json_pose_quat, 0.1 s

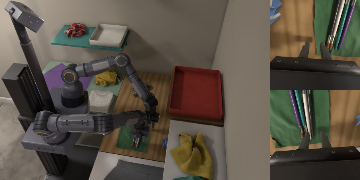R 535 -6 798, 2 -1 -100, 100 -5 2, 30. L 583 115 796, 0 0 -100, -100 6 0, 30. Base. Camera 681 -927 2154, -13 70 -70, 99 16 -2
{"right": {"position": [0.535, -0.006, 0.798], "rotation": [0.011, 0.725, 0.688, 0.006], "gripper": 0.030}, "left": {"position": [0.583, 0.115, 0.796], "rotation": [0.001, -0.685, 0.728, 0.002], "gripper": 0.030}, "base": [0.000, 0.000, 0.000]}

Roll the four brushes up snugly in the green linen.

{"right": {"position": [0.568, -0.010, 0.796], "rotation": [0.002, 0.726, 0.688, 0.002], "gripper": 0.032}, "left": {"position": [0.583, 0.116, 0.795], "rotation": [0.002, -0.685, 0.729, 0.001]}}
